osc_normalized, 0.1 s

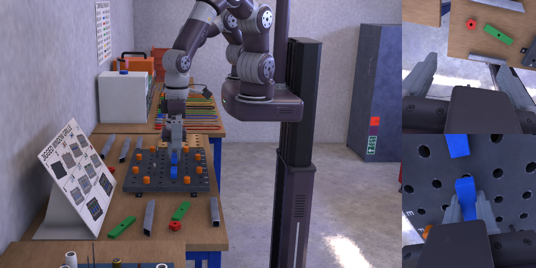R 338 -38 71, 0 0 -100, 100 1 0, 23. L 322 434 301, 0 0 -100, 0 -100 0, 94. Base. Camera 310 1671 692, -4 -96 -29, -100 4 2

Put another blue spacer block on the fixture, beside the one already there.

[-0.005, -0.003, -0.012, 0.000, 0.000, 0.000, 0.99, 0.000, 0.000, 0.000, 0.000, 0.000, 0.000, -1.00, 0.000, 0.000, 0.000]
